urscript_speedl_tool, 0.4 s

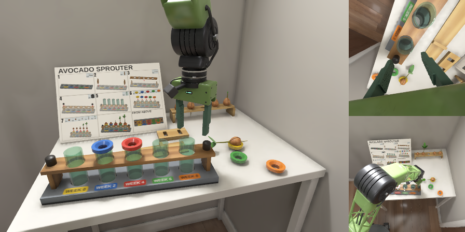R 49 261 506, 0 100 0, -83 0 55, 69. Base. Camera 402, 0 40 92, 100 1 0

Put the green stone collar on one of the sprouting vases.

speedl(in_tool([-0.175, -0.152, 0.045, -0.02, 0.00, 0.06]), a=5)
rq_move(86)
set_base([0.000, 0.000, 0.000])
